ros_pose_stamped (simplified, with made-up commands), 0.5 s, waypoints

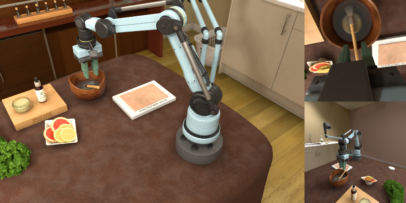R 411 -249 135, 4 -4 -100, -79 -61 0, 30. Camera 147 644 702, 2 -79 -62, -100 -3 1
pose: {position: {x: 0.4114, y: -0.2491, z: 0.1347}, orientation: {x: 0.898, y: -0.440, z: 0.025, w: 0.011}}
gripper: {position: 0.0296}

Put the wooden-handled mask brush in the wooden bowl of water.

pose: {position: {x: 0.3958, y: -0.2404, z: 0.1859}, orientation: {x: 0.894, y: -0.438, z: 0.082, w: 0.039}}
gripper: {position: 0.0938}
